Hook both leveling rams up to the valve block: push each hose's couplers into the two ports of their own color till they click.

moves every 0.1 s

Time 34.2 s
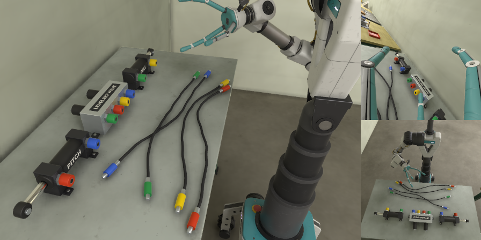C538 R510581464413507452451495587175t500404700i583548700m417548700e645627509

R500499498
B499503500
B497511500
B493523500
B489535500
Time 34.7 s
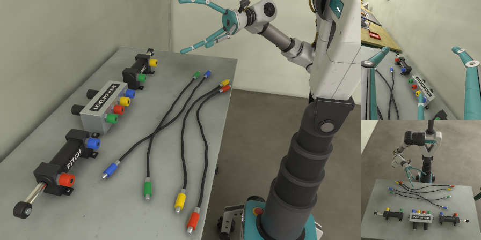C538 R511581459413506452451496587175t500404700i583548700m417548700e645627504

B486545500
B484553499
B481559499
R500498497 B480563499
B479564500
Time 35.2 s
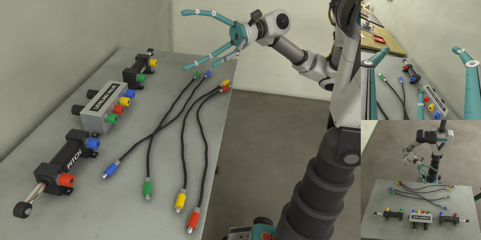C538 R512580426413507452452495587175t500404700i583548700m417548700e646627475

B480564500
B480562500
B482559499
B483553499
B486545499
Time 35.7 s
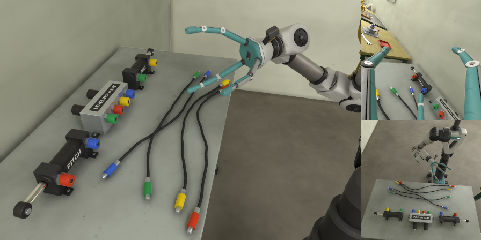C538 R514580394412507452452495587175t500404700i583548700m417548700e649627442

B489535500
B493524500
B496512500
hold
hold
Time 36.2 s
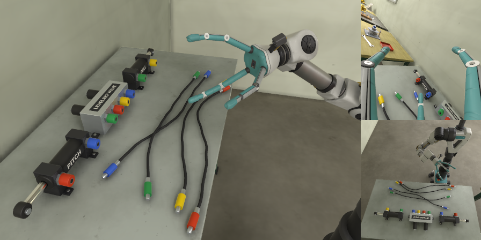C538 R514580385412507452452495588175t500404700i583548700m417548700e651626430

hold
hold
hold
hold
hold
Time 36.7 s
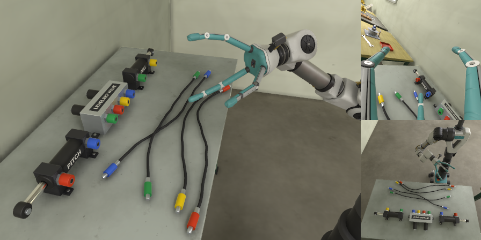C538 R514581386412507452452495588175t500404700i583548700m417548700e650627430

hold
hold
R500499498
R496501497500498498500t500506500i495497500m505497500
R492503497500496496500t500512500i490494500m510494500
R485507501500491492500t500512500i490494500m510494500
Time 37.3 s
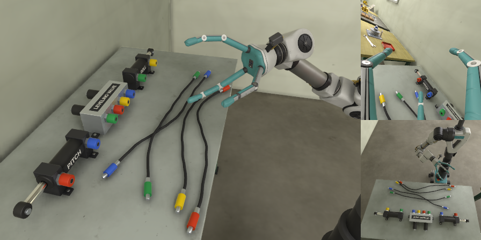C538 R513581385414509450449497586161t500413700i575543700m425543700e648626432

R479511505500487489500t500511500i491495500m509495500
R476510507499482485500t500511500i490495500m510495500
R477506506498479483500t500511500i490495500m510495500
R481500505497479482500t500511500i491495500m509495500
R485496503497480481500t500511500i491494500m509494500
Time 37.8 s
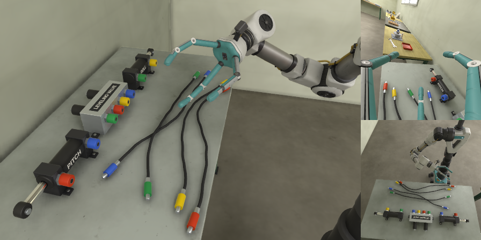C538 R505586387435525428429514569127t500431700i561535700m439535700e627618451

R488494502497481480500t500511500i491494500m509494500
R489493502497483479500t500511500i490494500m510494500
R488495504497486478500t500511500i490494500m510495500
R486497504498488477500t500511500i490494500m510494500
R484500503499490475500t500511500i490494500m510494500
